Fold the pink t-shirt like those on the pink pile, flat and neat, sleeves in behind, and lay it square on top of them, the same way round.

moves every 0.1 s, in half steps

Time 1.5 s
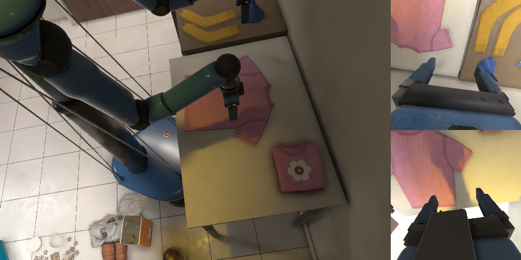C563 R500727379500600500513500401094e426692358 L517716481500600500487500599094e441679467

hold
R502500500 L496500498
R506500502500500500497 L490502498500502500497
R512498502 L478506496
R518496504500502500493 L464512493500504500495
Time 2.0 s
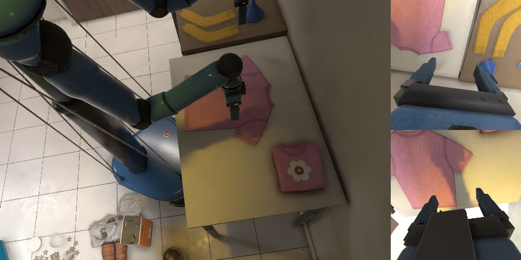C563 R502727379500600500513500401094e427691358 L514717480500600500488500599087e439680467

R524496506 L452516487500506500500
R530498509500502500488 L442518483500506500496
R536498513 L434522481500506500500
R540496517500502500495 L428526477500508500494
R540494521 L425528471500510500500
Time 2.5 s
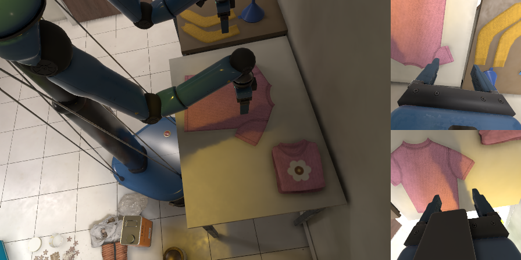C563 R511726383499600500511500401077e436688361 L496723474501600500495500600077e423689463

R540494525500502498493 L423528465500510502493
R539496529500504498500 L423528459500512502500
R535496533500504500494 L425528455500512500494
R533496539 L431528449498512500500
R529496545500502500493 L439528445498512500494
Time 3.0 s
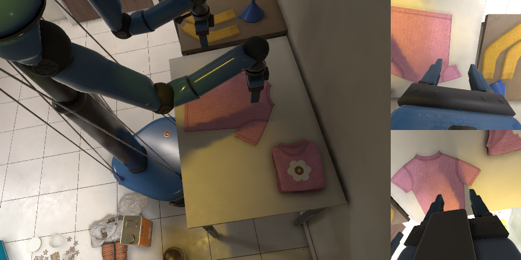C563 R521725392500600500508500400058e447683366 L476731461501600500507500600058e401694459

R525496548500504500500 L447524441500512502500
R521494552502504498495 L453522437500512502494
R515496554502504498500 L461520435498512500500
R509496554500502500495 L469518435498512500495
R505496552500502500500 L477516436500510500500
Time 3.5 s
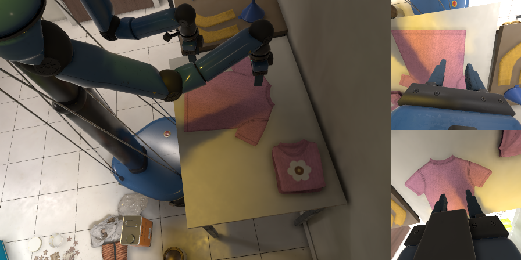C563 R526724407500600500505500400047e453677373 L465737443500600500518500598047e389695459

R501496554500504500496 L483514438500510500496
R499498550 L489510444498510500500
R499496544 L495508448498508500500
R495498538502502500500 L499506454498506500500
R495498532502502500497 L499504462500504502497
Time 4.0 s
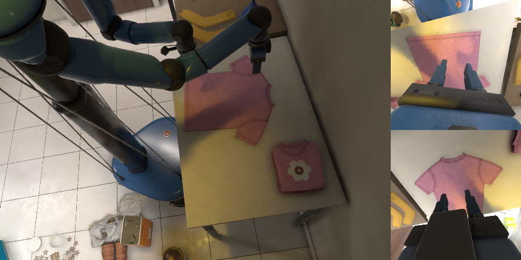C563 R525724419500600500502500400040e456673380 L463739429500600500526500597040e390695459

R496498524 L500502474500504500500
R498498514 L500502482
R498500508 L500500490
hold
hold
hold
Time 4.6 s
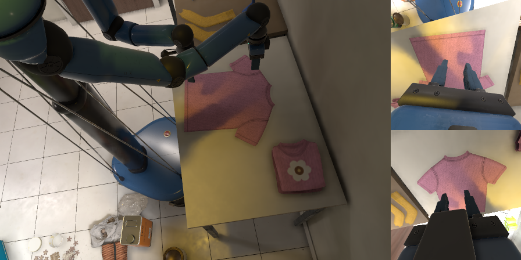C563 R525724422500600500502500400040e456672382 L463740425500600500527500596040e391695458

B500500505
B500500519
B500500537
B500500552
B500500560
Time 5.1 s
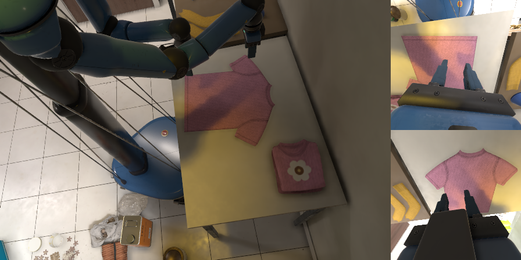C563 R521724441499600500515501401040e458672390 L460740436500600500515500599040e385695459

B500500560
B500500555
B500500544
B500500528
B500500511
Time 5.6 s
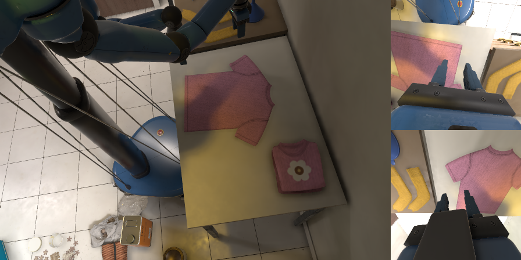C563 R513724464500600500531500405040e459672405 L453740449500600500498500600040e375695460

L501500498
hold
hold
hold
hold
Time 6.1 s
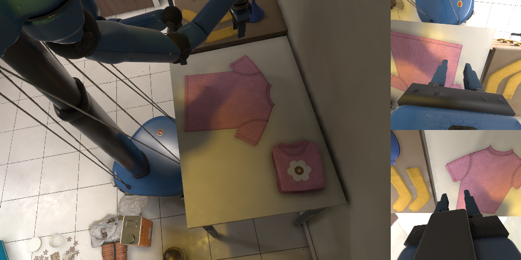C563 R513724464500600500531500405040e459672405 L453740449500600500498500600040e375695460

R500504500 L500504500
R500516500e500516500 L500516500e500516500
R500530500e500534500 L500530500e500534500
R500542500e500542500 L500542500e500542500
R500552500e500542500 L500552500e498540499
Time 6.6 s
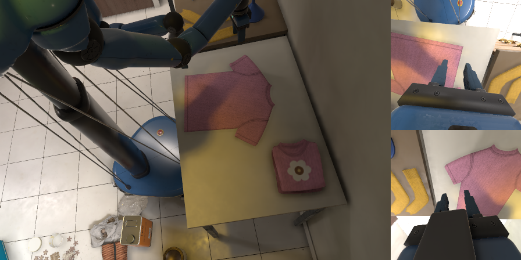C563 R513732464500600500531500405040e459678405 L453748449500600500498500600040e375701460

R500548500e500540500 L500548500e498540499
R500538500e500540500 L498538499e500540500
R500536500e500540500 L500536500e500540500
R498538499e500540500 L500538500e500540500
R498540499e500540500 L500540500e500540500
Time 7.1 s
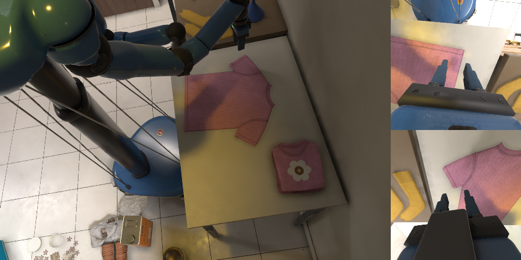C563 R512744464500600500531500405040e459690405 L453760449500600500498500600040e374712460

R500538500e500540500 L500538500e500540500
R500534500e500540500 L500534500e500540500
R500522500e502534501 L500522500e502536501
hold
hold
